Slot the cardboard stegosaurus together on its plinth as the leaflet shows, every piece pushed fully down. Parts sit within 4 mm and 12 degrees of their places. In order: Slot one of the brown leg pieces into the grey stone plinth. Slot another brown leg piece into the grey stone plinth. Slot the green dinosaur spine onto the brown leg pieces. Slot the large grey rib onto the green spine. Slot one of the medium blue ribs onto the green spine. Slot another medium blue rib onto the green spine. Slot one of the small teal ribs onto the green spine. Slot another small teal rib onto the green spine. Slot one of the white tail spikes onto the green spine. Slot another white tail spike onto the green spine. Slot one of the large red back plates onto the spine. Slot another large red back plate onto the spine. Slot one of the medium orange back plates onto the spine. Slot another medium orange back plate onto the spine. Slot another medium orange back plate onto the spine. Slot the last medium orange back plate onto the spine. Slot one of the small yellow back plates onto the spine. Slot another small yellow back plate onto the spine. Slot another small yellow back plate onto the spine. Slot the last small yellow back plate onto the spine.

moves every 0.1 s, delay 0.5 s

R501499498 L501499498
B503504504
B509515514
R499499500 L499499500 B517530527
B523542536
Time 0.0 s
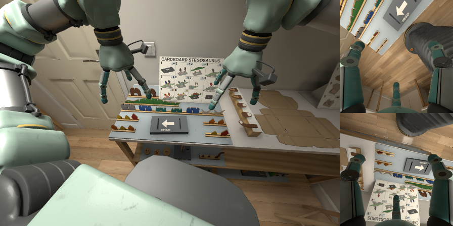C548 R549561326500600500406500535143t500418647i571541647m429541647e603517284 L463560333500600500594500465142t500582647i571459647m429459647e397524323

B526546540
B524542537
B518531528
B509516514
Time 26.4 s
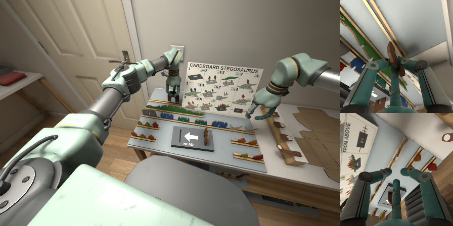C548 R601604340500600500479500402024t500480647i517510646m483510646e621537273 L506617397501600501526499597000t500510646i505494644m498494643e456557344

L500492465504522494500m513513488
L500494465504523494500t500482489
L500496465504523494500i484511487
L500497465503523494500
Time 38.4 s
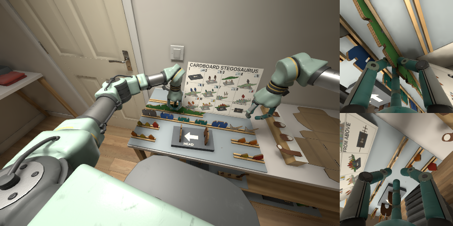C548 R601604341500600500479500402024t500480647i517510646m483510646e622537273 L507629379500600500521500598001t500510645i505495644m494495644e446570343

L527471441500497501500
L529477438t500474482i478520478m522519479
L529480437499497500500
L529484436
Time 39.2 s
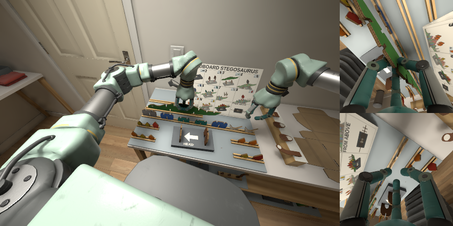C548 R601604341500600500479500402024t500480647i517510646m483510646e621537273 L519607354499600501517499599001t500511645i505495644m494495644e449559344

L507510481i479521479
L502509492
hold
L499500499m520520480
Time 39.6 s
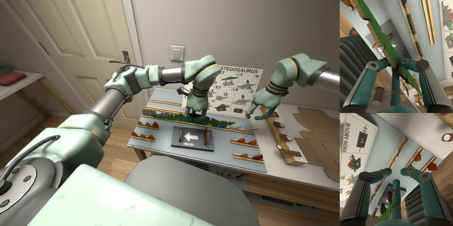C548 R601604341500600500479500402024t500480647i517510646m483510646e621537273 L529603334499600501514499599001t500511645i505495644m494495644e460559344

hold
hold
Li480521480m519520481
hold
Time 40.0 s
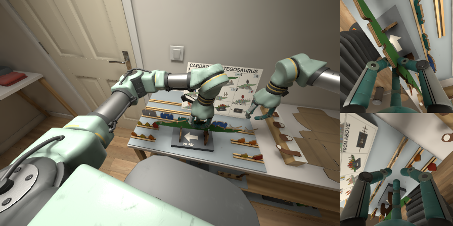C548 R601604341500600500479500402024t500480647i517510646m483510646e621537273 L532606328499600500514500599001t500511645i505495644m494495644e465562343

L497499500
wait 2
Li481521480
hold
Lt500473481i482522481m518520482
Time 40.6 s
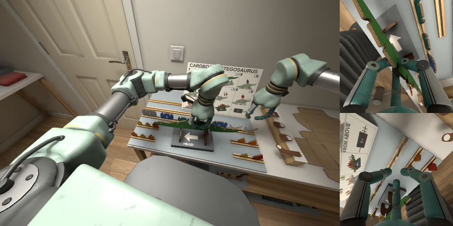C548 R601604341500600500479500402024t500480647i517510646m483510646e621537273 L532606327499600500514500599001t500511645i505495644m494495644e465562343

L499499499
L500501499
L500503499
L500505499
L500506500m517520483
L499506500
L499507500i483522481
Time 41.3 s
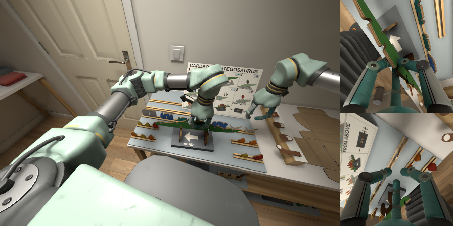C548 R601604341500600500479500402024t500480647i517510646m483510646e621537273 L531606328499600500514500599001t500511645i505495644m494495644e465562343

L499508499
L499511499
L499512499t500473480i484522482m516521483
L499513499
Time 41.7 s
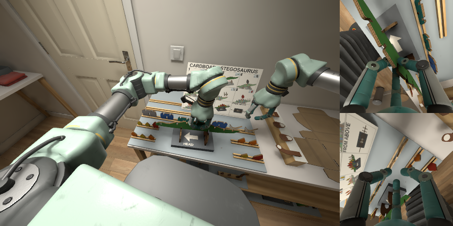C548 R601604341500600500479500402024t500480647i517510646m483510646e621537273 L532608328499600500514500599001t500511645i505495644m494495644e465563343

L499512499
L499511499t500472480m515520484
L498507499
Li485522483
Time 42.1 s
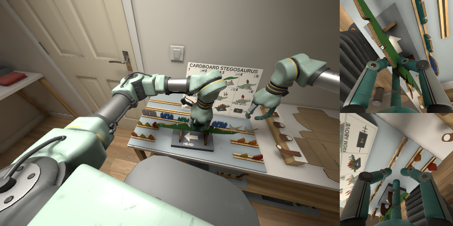C548 R601604341500600500479500402024t500480647i517510646m483510646e621537273 L532611328499600500514500599001t500511645i505495644m494495644e465566342

hold
L499500499m514521485
hold
Lt500478486i486515488m513513489
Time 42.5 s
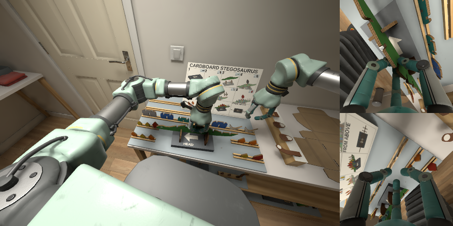C548 R601604341500600500479500402024t500480647i517510646m483510646e621537273 L532616328499600500514500599001t500511645i505496644m494496643e465569342

L499499499t500492496i496506497m504506497
Lt500501500i501500500m499500500
L499499499t500502500i502499500m498499500
Lt500503500i503499500m497499500
Lt500503500i504498500m497498500
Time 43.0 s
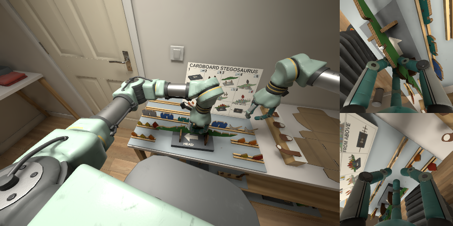C548 R601604341500600500479500402024t500480647i517510646m483510646e621537273 L532617328499600500514500599001t500511645i505496644m494496644e464569342

Lt500506500i509496501m492496501
Li508496502m492496502
L499497499t500503501
L499489499i503499502
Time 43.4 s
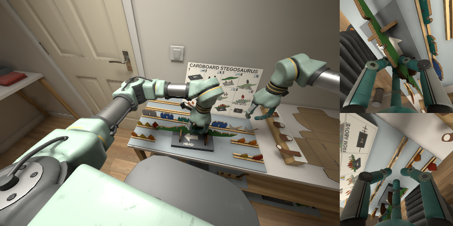C548 R601604341500600500479500402024t500480647i517510646m483510646e621537273 L532617328499600500514500599006t500514646i507494644m492494644e464569342

L499479499
L497465500i501500500m499500501
R497499499 L493456503i501500500
R490501501500500499500 L483453510500501502500
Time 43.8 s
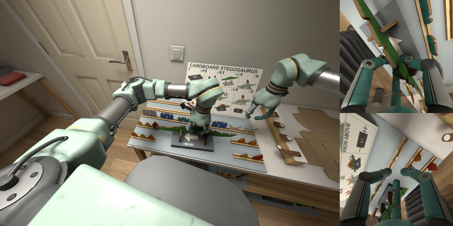C548 R601604341500600500479500402024t500480647i517510646m483510646e621537273 L532617328499600500514500599021t500520646i515491645m485491645e464569342

R480505503499499497500 L472456518500501503500
R463510507498499493500 L460466526501501505500
R449515509497499488500 L452476533501501506500
R438519512497500484500 L447488536501502506500
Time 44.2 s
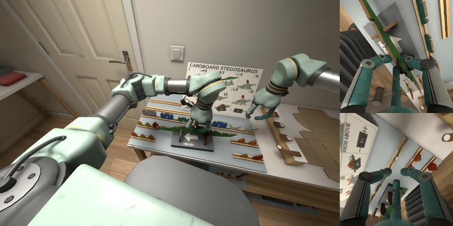C548 R601604341500600500479500402024t500480647i517510646m483510646e621537273 L531610328499600500514500599024t500520647i517490647m483490646e465566342

R435522512497500482500 L445496538501502507500
R436526512497500481500 L445504537501502507500
R441529511497499482500 L445509537502502507500
R456535508498499487500 L447516536502502507500
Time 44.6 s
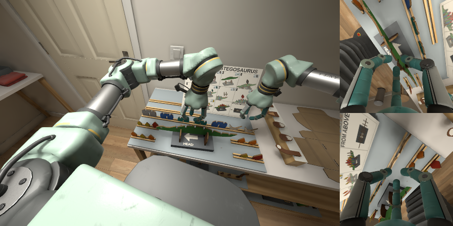C548 R594607342504600499479500402024t500480647i517510646m483510646e618538276 L522596334496600501515500599024t500520647i517490647m483490647e458553345

R474538504499500492500 L449521535502502507500e467507495
R490535500 L452528533501502507500e472511495
R498527499500500499500 L456534530501502507500e475516495
R501515499 L461541527502502506500
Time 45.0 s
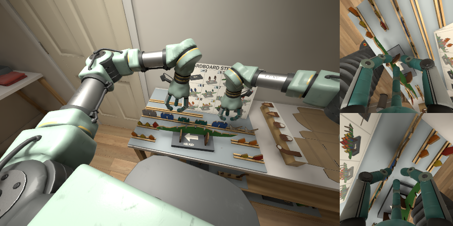C548 R574615346525597495479500402024t500480647i517510646m483510646e601538291 L504595347488599502517500598024t500520647i517490647m483490647e444546344

L467547522502502505500
R500500498 L478549514
L488546507501500502500
L496537502
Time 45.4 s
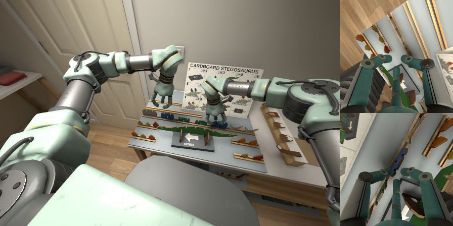C548 R565627348534594493480500402024t500480647i517510646m483510646e586546300 L487603359481598504520500598024t500520647i517490647m483490647e431547342

L500526499
L501514498
L501505498
hold
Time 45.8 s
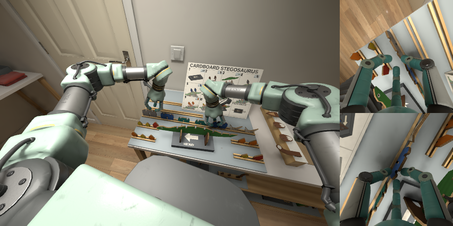C548 R565630348534594493480500402024t500480647i517510646m483510646e586549300 L476619367475597505522500598024t500520647i517490647m483490647e424554341

hold
hold
hold
R501498498 L502498498
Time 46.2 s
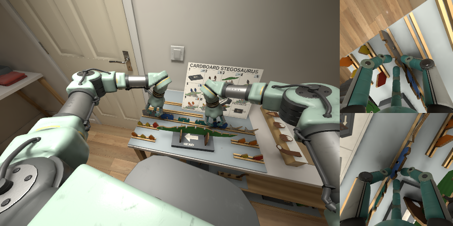C548 R565630348534594493480500402024t500480647i517510646m483510646e586549300 L475628367475597506521500598024t500520647i517490647m483490647e424561340

R501498497
L502498498
hold
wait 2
R500498500t500506500i496498500m504498500 L501498500t500495500i495502500m504503500
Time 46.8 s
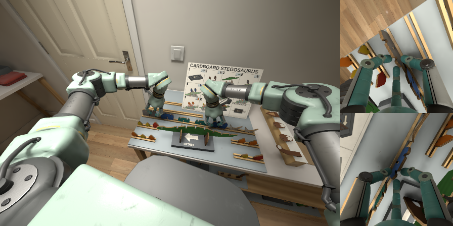C548 R565630348534594493480500402024t500480647i517510646m483510646e586549300 L476628367475597506521500598024t500520647i517490647m483490647e424561340

R500498501
R500498501501501500500t500506500i496498500m504497500 Lt500495500i495503500m505503500
Rt500506500i496498500m504497500 L501499499t500495500i495503500m505502500
Rt500505500i496498500m504497500 Lt500495500i495503500m505502500
Rt500502500i496497500m504497500 Lt500495498i494504497m506503497
Rt500506497i493496496m507496496 Lt500486491i482511487m518511487
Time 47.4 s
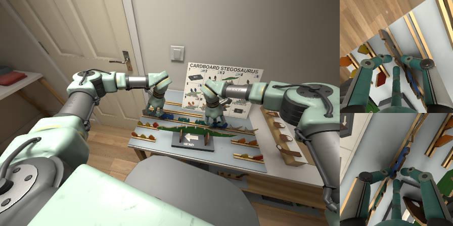C548 R565630348534594493480500402023t500481647i517509647m483510647e586548300 L476628367475597506521500598023t500519647i517490647m483490647e425561340

Rt500516490i483489488m518489487 Lt500478485i473516477m526517478
Rt500521487i478487483m523486482 Lt500479487i479515482m520515483
R501498498t500516491i485489489m513489490 Lt500477485i477516480m522516481
R501496498t500514492i490490492m508490493 L500496498t500475484i476517479m524517479
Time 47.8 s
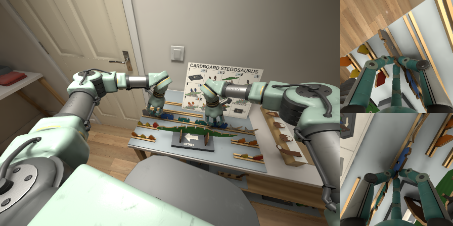C548 R565630349534594494479501402012t500488647i512507647m488507647e586549300 L476628367475597506521500598010t500513647i511493647m489493647e425561340

R500493498t500515492i490489492m509489493 L500493498i474517476m526517476
R500486498500499500500t500515491m509488492 L500486499
R500478498500498500500i489488491 L502478498499501500500
R502470495500492500500i490488491 L507465493499505500500t500476484
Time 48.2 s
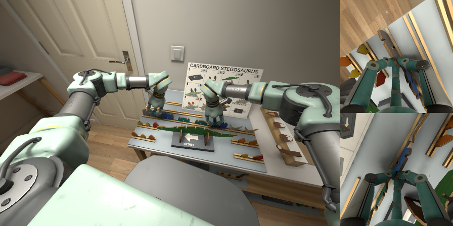C548 R565630349534594494479501402003t500490646i506506644m495506644e586549300 L476629367475597506521500598002t500511645i505495644m494495644e425561340

R502465492500486500500t500516491m509488492 L513455488500511500500
R503467489499480500500i490488491m509487492 L518455482500516500500
R504472487499477500500 L521461480500520500500
R505477486499476500500t500517490i490487491 L522469478500522500500
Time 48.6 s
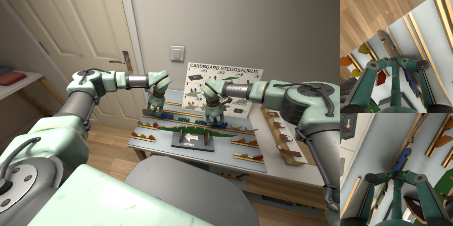C548 R565628348534594494479501402003t500490646i506506644m494506644e586547300 L476627367475597506521500598001t500511645i505495644m495495644e425560340

R505480486500476500500 L522474479500523500500
R505481485500477500500 L523477478500523500500
R505482484499477500500 L523479478500523500500
R505483482499477500500t500516491i486490489m514490490 L524480476500523500500
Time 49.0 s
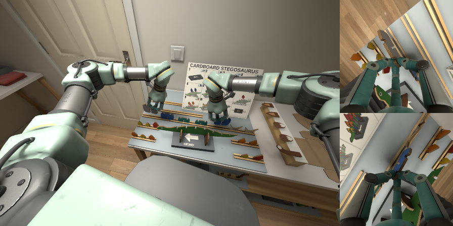C548 R565618347535594498493501400003t500489646i506506644m494506644e589539298 L479614365476597508531500595001t500511645i505495644m495495643e426552341

R505484482499476500500 L525482476500523500500
R505484481500476501500 L525483476500523500500
R506484482500476501500 L526484475499523500500
R506485481500477501500 L526485475499523500500e520492502
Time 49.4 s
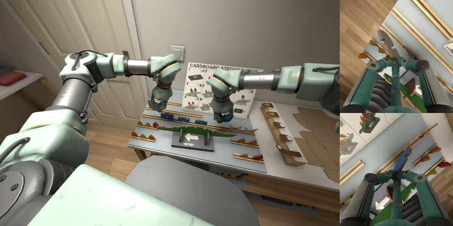C548 R566611343534594508521501402003t500489646i506505644m494505644e595531293 L487605358479597514554500584001t500511645i505495644m495495643e429545342

R506485481499477500500i485489489m514489489 L526486475499523500500e521494502
R506486481499477500500 L526487475500523500500e520495502
R506486481500476500500 L526488475500523499500
R506487480500476500500 L526489475500523499500
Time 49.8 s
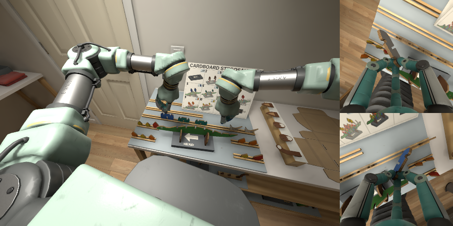C548 R568606338531594516547500412003t500489646i506506644m495506644e602526288 L495599351483597519575500566001t500511645i505495644m495495643e435540343

R506487480500476500500t500518490i484488488m515488488 L526490475500523499500
R506487480499477500500 L526490474500523500500
R506487480499477500500t500519489i483487486m517487487 L527492474500524500500
R506487480500477500500t500519488i482487485m518486485 L530493472500523500500
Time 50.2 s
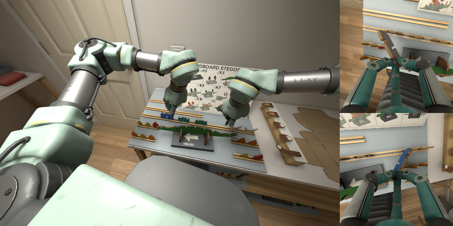C548 R570601332525594523569500428002t500489646i506506644m495506644e609522280 L504595343489597522590500544001t500511645i505495644m495495643e442537343

R506487479500477500500 L532494470500521499500
R507486477500478500500t500521487i480485483m519485484 L533497469500517499500
R507486476499481500500m520485483 L529502472500511499500
R507486477500486500500t500522486i479485482m520485482 L520508480500506500500
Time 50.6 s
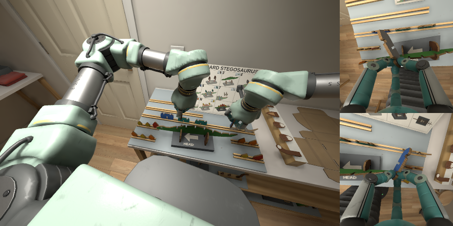C548 R571597326517594529586500450002t500489646i506506644m495506644e617519272 L513591335496597525598499518001t500511645i505495644m495495643e449534343

R505488480500492500500 L510512489
R502492487 L502510496
R500496493
hold
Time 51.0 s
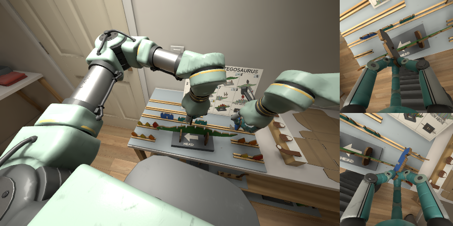C548 R573593319509594533597499475002t500490646i506506644m495506644e623517262 L524590325503597525600499493001t500511645i505495644m495495643e460532343

Rm520485482
hold
hold
hold
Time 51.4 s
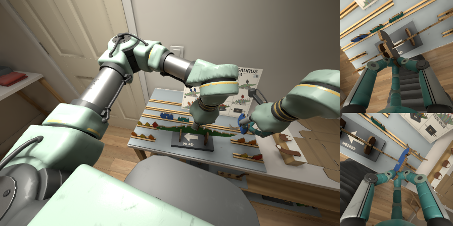C548 R575589313505594534599500487002t500490646i506506644m495506643e627516253 L529593321503597525599500487001t500511645i505495644m495495643e467534342

R498498500 L498499500
R497498500 L497499500
hold
hold
hold
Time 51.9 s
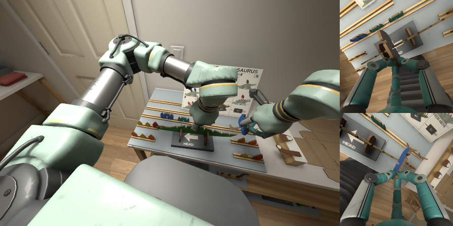C548 R576589312505594533599500487002t500490646i506506644m495506643e628516253 L529594320504597525599499487001t500511645i505495644m495495643e467534342

hold
L498501499501501499500
L498504498502501499500
L498506498
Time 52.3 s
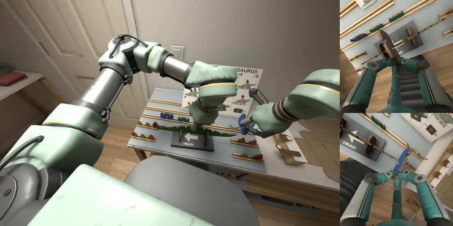C548 R575589312505594533599500487002t500490646i506506644m495506643e628516253 L529594321504597525599499487001t500511645i505495644m495495643e467534342

L498506499
L499506499
L498508500
L499511499
L499513499
L499515499
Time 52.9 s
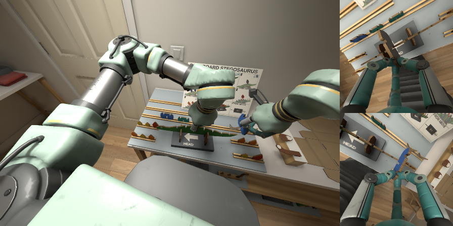C548 R575589312505594533599500487002t500490646i506506644m495506643e628516253 L528595320505596526599499487001t500511645i505495644m495495643e467535342

L498515499
L498516499e498517503
L499516499
L499516499
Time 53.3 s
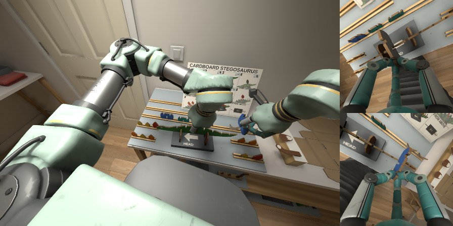C548 R575589312505594533599500487002t500490646i506506644m495506643e628516253 L528598321505596527599499486001t500511645i505495644m495495643e467537343

L499516499
L499515499
L499515499
L499510499
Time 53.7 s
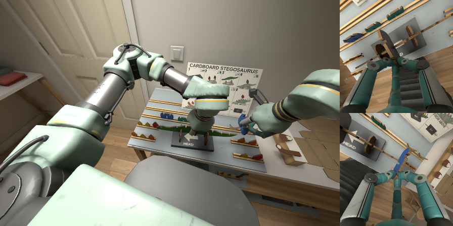C548 R575589312505594533599500487002t500490646i506506644m495506643e628516253 L528603320505596527599499487001t500511645i505495644m495495643e467541343

hold
hold
hold
L498499500t500487493i486510490m514510490
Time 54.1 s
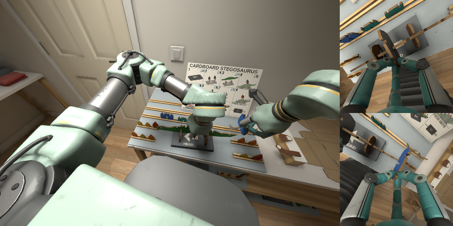C548 R575589312505594533599500487002t500490646i506506644m495506643e628516253 L528609320505596527599499486001t500511645i505495644m495495643e468546343

Lt500501500i499500500m501500500
L498498500t500502500i501499500m499499500
Lt500502500i502499500m498499500
Lt500503499i503499499m497499499
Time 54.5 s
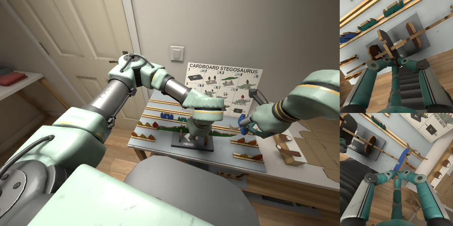C548 R575589312505594533599500487002t500490646i506506644m495506643e628516253 L528612320505596527599499487001t500511645i505495644m495495643e468548343

Lt500505500i506497500m494497500
Lt500506500i508497501m493497501
L499498498t500504501i507497502m493497502
L498494495i505499502m495499502
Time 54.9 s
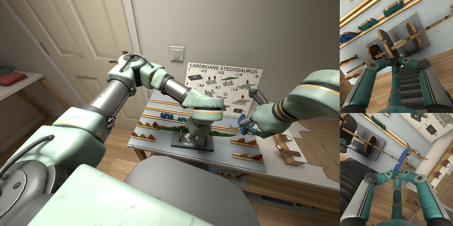C548 R575589312505594533599500487002t500490646i506506644m495506643e628516253 L528612321505596527599499486006t500514646i507494645m493494644e468548343

L496488492
L495479494i502500501m498500501
L494471499500497500500
L491469510500491500500
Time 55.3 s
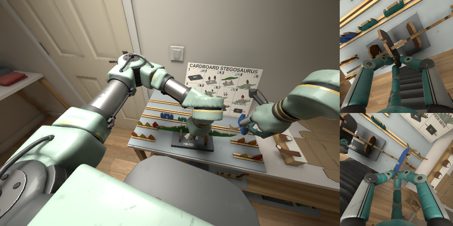C548 R575589312505594533599500487002t500490646i506506644m495506643e628516253 L528612321505596527599499487018t500519646i513491645m487491644e468548343

L487472519501484500500
L485481525501479501500
L484488527501477501500
L484495526501476501500
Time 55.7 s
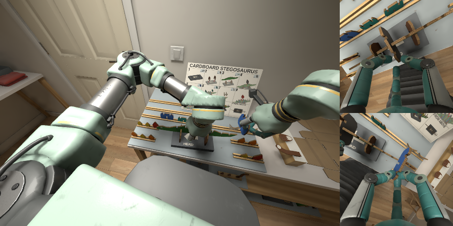C548 R575589312505594533599500487002t500490646i506506644m495506643e628516253 L527608319505596527599499487023t500520646i516490646m484490646e468545343

L484499526501475501500
L485502526502475501500
L485504525502475501500
L485505525502475501500
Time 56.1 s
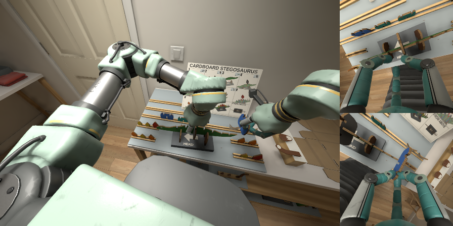C548 R575589312505594533599500487002t500490646i506506644m495506643e628516253 L524599325499596528600499504023t500520646i517490646m483490646e464539343

L484507525501475501500e491511502
L485508525501475501500
L485510524501475501500
L486511524501476501500
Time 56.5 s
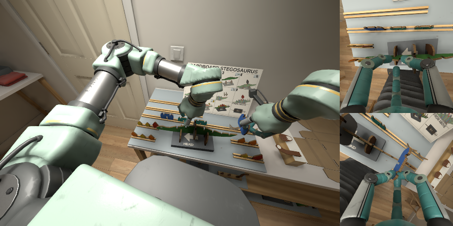C548 R575589312505594533599500487002t500490646i506506644m495506643e628516253 L518599334490596527594500533023t500520646i517490646m483490646e460538344

R497499500 L486512523502476501500
R490499501 L487514523502476501500
R480500503 L487515522502475501500
R464501506501500501500 L487517521501475501500
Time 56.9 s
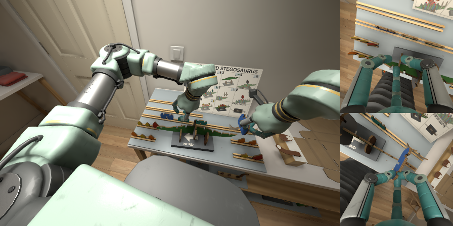C548 R575589312505594533599499487002t500490646i506506644m495506643e628516253 L513602343482595524581501559023t500520646i517490646m483490646e456541344

R450503509501500502500 L487519521501475501500
R439505511502500503500 L487524521501476501500
R436506512502500503500 L487529520501477501500
R440508511502500502500 L490536516501482500500e503523500
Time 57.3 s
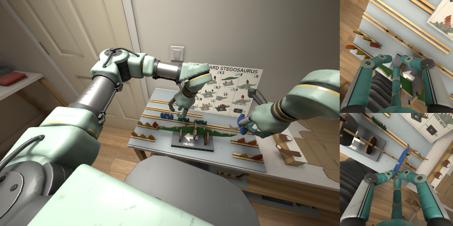C548 R574589313505594533599500487002t500490646i506506644m495506643e627516254 L509607351474595519561501579023t500520646i517490646m483490646e454544345

R449510509502500502500 L493541510501487500500e504526499
R465513505 L496537505e503526498
R481514502 L498528501e502522498
R493511500 L500515499
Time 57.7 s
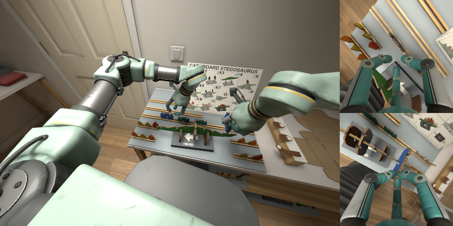C548 R558591316503594534599502487002t500490646i506506644m495506643e619515266 L505614358468594511535501594023t500520646i517490646m483490646e454549345

hold
hold
hold
hold
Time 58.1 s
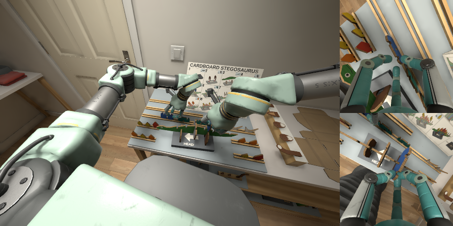C548 R542594319501593536599504487002t500490646i506506644m495506643e606516280 L503627361466594507521500598023t500520646i517490646m483490646e454557344

hold
hold
R501499499
hold
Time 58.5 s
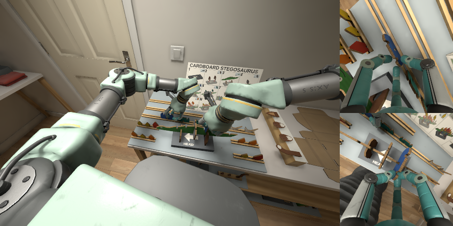C548 R541597319501593536599504487002t500490646i506506644m495506643e604518283 L502630361467594507521500598023t500520646i517490646m483490646e454561344

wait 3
R499501499501500500500 L500499500t500496500i496502500m504502500
R499504499 L501499501500499500500
R499506499 Lt500496500i496503500m504502500
R500506499501501500500 L501498500t500496500i496503500m504502500
